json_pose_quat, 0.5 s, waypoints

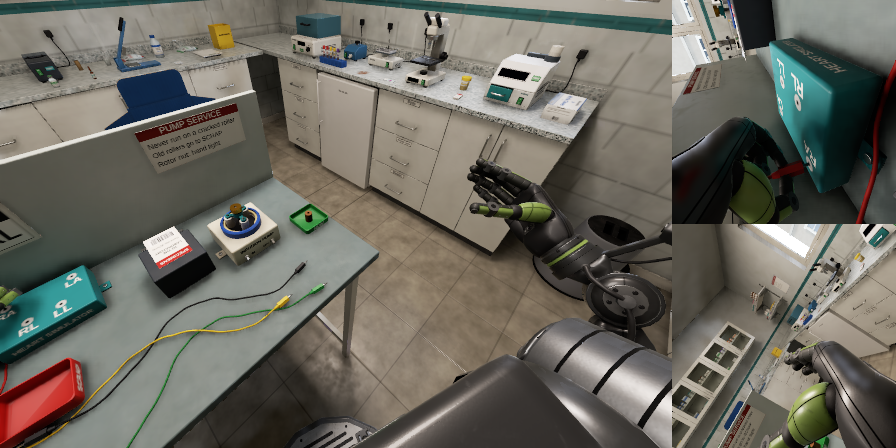R 297 -386 307, 73 66 17, 66 -75 3, 96, tips 15 -12 123, 21 106 124, 4 106 125, -13 107 122, -28 104 102. L 635 497 69, 82 21 -53, -24 97 2, 2, tips 18 -33 107, 18 -56 109, 6 -44 65, -10 -43 57, -22 -41 52. Base. Camera 94 -34 556, 64 -30 -71, -42 -91 0
{"right": {"position": [0.297, -0.386, 0.307], "rotation": [0.263, -0.596, -0.240, -0.720], "gripper": 0.096, "thumb": [0.015, -0.012, 0.123], "index": [0.021, 0.106, 0.124], "middle": [0.004, 0.106, 0.125], "ring": [-0.013, 0.107, 0.122], "little": [-0.028, 0.104, 0.102]}, "left": {"position": [0.635, 0.497, 0.069], "rotation": [0.479, -0.101, 0.870, 0.065], "gripper": 0.002, "thumb": [0.018, -0.033, 0.107], "index": [0.018, -0.056, 0.109], "middle": [0.006, -0.044, 0.065], "ring": [-0.010, -0.043, 0.057], "little": [-0.022, -0.041, 0.052]}, "base": [0.000, 0.000, 0.000]}

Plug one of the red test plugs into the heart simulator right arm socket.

{"right": {"position": [0.297, -0.385, 0.307]}, "left": {"position": [0.634, 0.497, 0.066], "rotation": [0.479, -0.100, 0.870, 0.065], "gripper": 0.000, "thumb": [0.019, -0.047, 0.099], "index": [0.022, -0.039, 0.098], "middle": [0.006, -0.045, 0.063], "ring": [-0.010, -0.043, 0.056], "little": [-0.022, -0.042, 0.051]}}
